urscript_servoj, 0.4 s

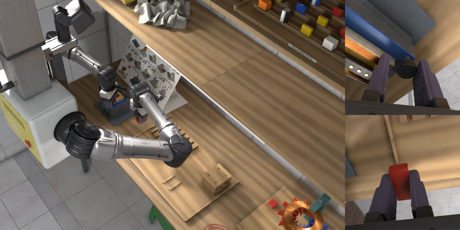R joints 60 30 -75 117 66 -100 84, 416 -84 153, 0 0 -100, -6 -100 0, 20. L joints 65 39 -90 121 66 -86 19, 392 124 109, 0 -2 -100, -89 -45 1, 33. Torso joints 387. Base. Camera -343 -1048 1544, 47 47 -74, 73 -68 3
servoj([1.0491, 0.5260, -1.3174, 2.0362, 1.1546, -1.7382, 1.4744]) # right
rq_move(200) # right
servoj([1.1398, 0.6836, -1.5689, 2.1076, 1.1511, -1.4976, 0.3344]) # left
rq_move(165) # left
set_torso([0.387])
set_base([0.000, 0.000, 0.0000])

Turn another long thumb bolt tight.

servoj([1.0489, 0.5231, -1.3181, 2.0352, 1.1540, -1.7385, 1.4761]) # right
rq_move(252) # right
servoj([1.1365, 0.6647, -1.5717, 2.1147, 1.1405, -1.5178, 0.3580]) # left
rq_move(169) # left
set_base([0.000, 0.000, 0.0012])
